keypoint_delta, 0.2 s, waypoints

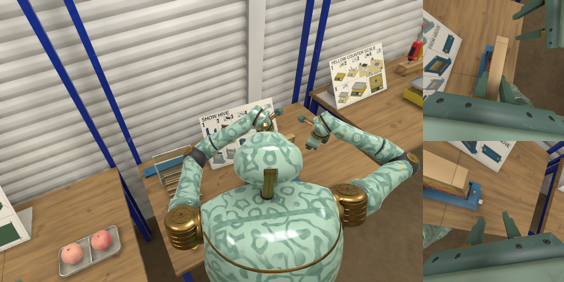R 358 854 821, 1 90 43, 53 -37 76, 40. L 204 826 801, 43 88 18, 41 -2 -91, 24. Base. Camera 1139, -7 70 71, 100 9 0

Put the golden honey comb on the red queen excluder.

R500500500 L499500500491500521510499478 B500500500
